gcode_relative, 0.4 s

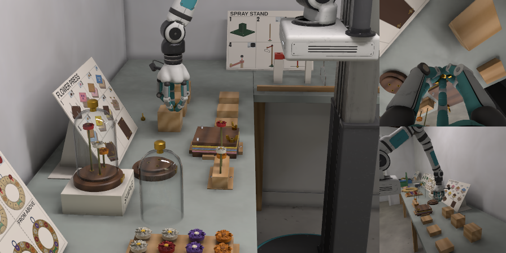R 520 152 123, 1 0 -100, -100 4 -1, 12, tips 0 -12 144, 11 -5 145, 9 11 146, -10 13 147, -12 -6 145. Base. Camera 293 1940 730, 9 -93 -35, -100 -9 -1

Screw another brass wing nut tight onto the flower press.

G91 G1 X-58.1 Y82.6 Z4.5 A0.0 B0.4 C15.5 S0.0
